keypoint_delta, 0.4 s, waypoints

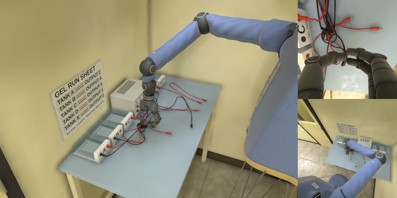R -20 916 1099, -3 100 -6, 93 0 -37, 0, tips 0 -13 159, 15 6 160, -15 9 160. Base. Camera 1016, -1 55 83, 100 2 0

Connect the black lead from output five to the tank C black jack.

R477498503493499512479499495t500506497i500496498m500495498 B500500500
